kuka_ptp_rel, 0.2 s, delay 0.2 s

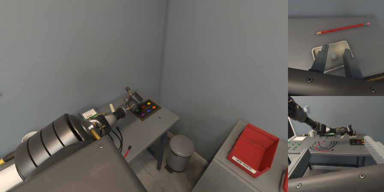R joints 57 44 -40 105 -52 43 -125, 482 -114 412, -20 98 -7, 97 21 15, 110. L joints 17 41 -5 65 16 -63 -123, 518 760 45, 22 74 -63, 96 -29 0, 32. Torso joints 850. Camera 105 68 709, 50 61 -61, 78 -63 0

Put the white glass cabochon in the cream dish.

R: PTP_REL {A1 0.03, A2 -0.03, A3 -0.03, A4 -0.06, A5 -0.02, A6 0.01, A7 -0.03}
L: PTP_REL {A1 -1.89, A2 1.32, A3 1.09, A4 6.06, A5 0.05, A6 -4.75, A7 -0.12}
L: GRIP(76.8)
